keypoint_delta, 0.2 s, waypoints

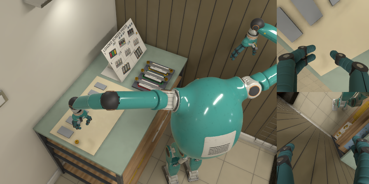R 666 1109 1167, 0 100 0, -97 0 -23, 126, tips 0 -75 146, 12 74 147, -12 74 147. L -338 1362 808, 1 100 1, 92 -2 39, 32, tips 0 25 145, 12 -24 147, -12 -24 146. Base. Camera 2262, 0 79 62, 100 0 0

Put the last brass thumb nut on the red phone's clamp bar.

R500500500 L474513460491500505507499494t500500500i500500500m500499501
